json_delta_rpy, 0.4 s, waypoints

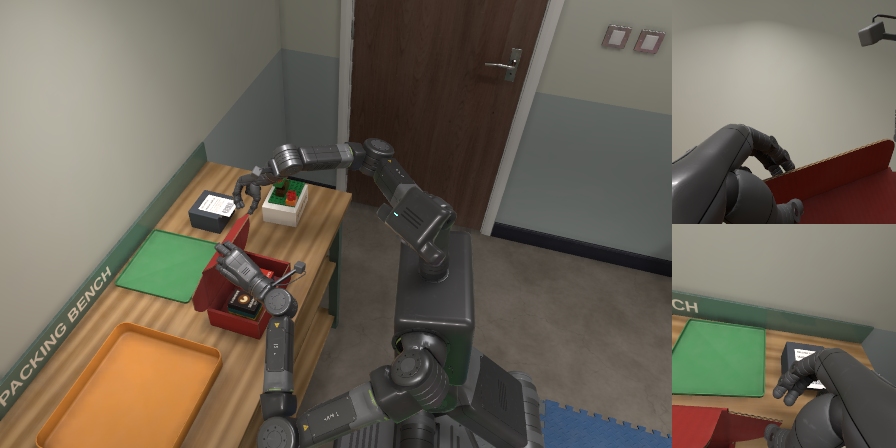R 592 -313 220, 17 31 -93, 87 -49 -1, 26, tips 15 26 124, 24 67 125, 6 67 125, -10 40 66, -22 39 60. L 572 -90 256, 63 -60 -49, -56 8 -82, 27, tips 15 -27 124, 24 -69 125, 6 -70 125, -10 -41 61, -21 -39 56. Base. Camera 170 804 1311, 9 -70 -70, -99 -15 2

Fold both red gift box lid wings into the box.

{"right": {"position": {"x": 0.0, "y": 0.1, "z": -0.6}, "rotation": {"roll": 0.0, "pitch": 0.1, "yaw": 0.0}, "thumb": {"thumb_x": -0.2, "thumb_y": 0.3, "thumb_z": 0.1}, "index": {"index_x": 0.0, "index_y": 0.1, "index_z": 0.0}, "middle": {"middle_x": 0.0, "middle_y": -0.7, "middle_z": -0.3}, "ring": {"ring_x": -0.1, "ring_y": 0.2, "ring_z": -0.6}, "little": {"little_x": 0.6, "little_y": 0.0, "little_z": -0.2}}, "left": {"position": {"x": -12.9, "y": 4.6, "z": 44.6}, "rotation": {"roll": 2.2, "pitch": 12.1, "yaw": 1.7}, "grip": 0.27, "thumb": {"thumb_x": -0.2, "thumb_y": 0.3, "thumb_z": -0.2}, "index": {"index_x": -0.4, "index_y": 1.5, "index_z": -0.5}, "middle": {"middle_x": 0.0, "middle_y": 1.8, "middle_z": 1.1}, "ring": {"ring_x": 0.0, "ring_y": 1.1, "ring_z": 3.7}, "little": {"little_x": 0.1, "little_y": 0.2, "little_z": 3.5}}, "base": {"forward": -0.1, "left": -0.1, "turn_left": 0.0}}
